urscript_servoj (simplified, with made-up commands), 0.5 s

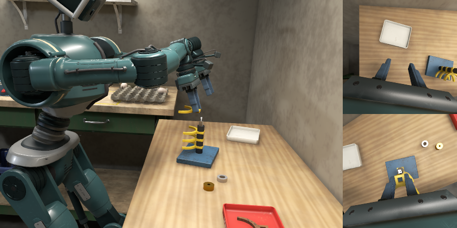R joints 96 0 -84 87 -104 97 93, 456 81 184, 33 -3 -94, -13 -99 -1, 25. L joints 75 71 -59 112 -102 85 31, 487 340 194, 43 -6 -90, -12 -99 0, 48. Torso joints 388. Base. Camera 539 -948 441, -16 95 -27, 98 17 4
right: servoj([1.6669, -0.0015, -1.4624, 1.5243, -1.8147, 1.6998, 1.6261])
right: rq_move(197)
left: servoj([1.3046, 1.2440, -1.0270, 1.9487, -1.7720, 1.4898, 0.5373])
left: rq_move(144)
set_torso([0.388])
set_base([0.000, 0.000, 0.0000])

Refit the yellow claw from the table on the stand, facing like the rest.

right: servoj([1.6531, 0.0019, -1.4769, 1.4728, -1.8327, 1.6707, 1.5753])
right: rq_move(254)
left: servoj([1.3043, 1.2449, -1.0267, 1.9492, -1.7716, 1.4894, 0.5372])
